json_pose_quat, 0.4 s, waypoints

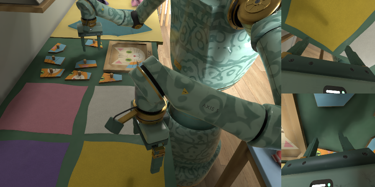R 455 -328 789, 1 -1 -100, 100 -7 1, 61. L 439 351 865, -1 0 -100, 0 -100 0, 110. Base. Camera 581 631 1307, -30 -70 -65, -94 35 5
{"right": {"position": [0.455, -0.328, 0.789], "rotation": [0.004, 0.731, 0.682, 0.001], "gripper": 0.061}, "left": {"position": [0.439, 0.351, 0.865], "rotation": [0.002, -1.000, 0.001, 0.003], "gripper": 0.110}, "base": [0.000, 0.000, 0.000]}

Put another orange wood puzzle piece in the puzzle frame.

{"right": {"position": [0.519, -0.336, 0.789], "rotation": [0.003, 0.657, 0.754, 0.000], "gripper": 0.054}, "left": {"position": [0.439, 0.351, 0.864]}}
